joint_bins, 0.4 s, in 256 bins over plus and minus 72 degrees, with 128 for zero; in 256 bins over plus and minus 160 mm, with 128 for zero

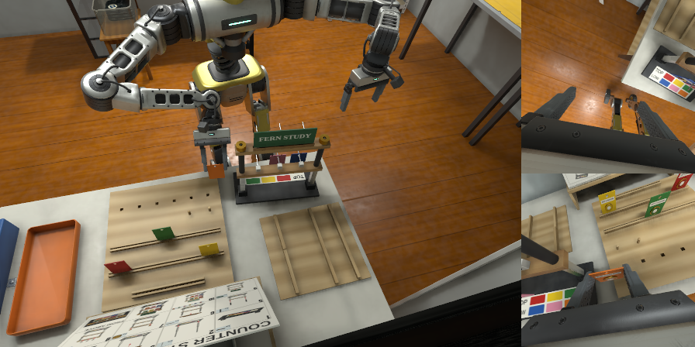R joints 83 51 -111 133 26 -86 109, 423 -206 121, 66 -18 -73, -27 -96 0, 51. L joints 90 57 -77 101 -87 103 -136, 444 278 253, 0 0 -100, 0 -100 0, 110. Torso joints 438. Base. Camera 980 -308 898, -51 24 -83, 39 92 3

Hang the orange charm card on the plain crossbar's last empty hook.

124 92 137 121 140 104 142 105 128 128 128 128 128 128 128 255 129 128 128 128
